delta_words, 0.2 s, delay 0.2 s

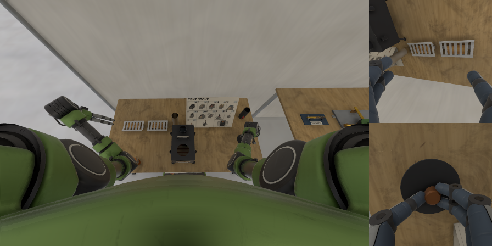R 499 986 297, -7 100 -5, -100 -7 -2, 13, tips 0 -14 144, 12 16 146, -12 15 146. L -477 662 309, 39 91 13, -90 35 25, 113, tips 0 66 146, 12 -64 147, -12 -64 147. Base. Head 0 66. Camera 1070, 0 91 41, 100 0 0

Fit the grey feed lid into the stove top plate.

R left 126 up 58 near 19 tipnear 2 ccw 5 tipleft 1 close 12t500527484i500476489m500478490 L left 1 tipaway 0 open 1t500500499i500500500m500500500 B500500500
